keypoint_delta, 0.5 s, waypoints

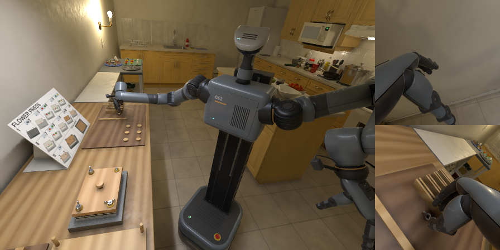R -470 625 1170, 0 100 0, -53 0 85, 27, tips 17 25 124, 25 68 125, 6 68 125, -13 40 66. L 444 432 251, 0 100 1, -42 -1 91, 96, tips 17 13 122, 29 -106 123, 6 -107 125, -18 -107 121. Camera 1548, 4 53 85, 100 -8 0

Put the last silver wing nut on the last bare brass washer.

R491526492501500501502500501t500500500i500500500m500501500r500500499 L500500500
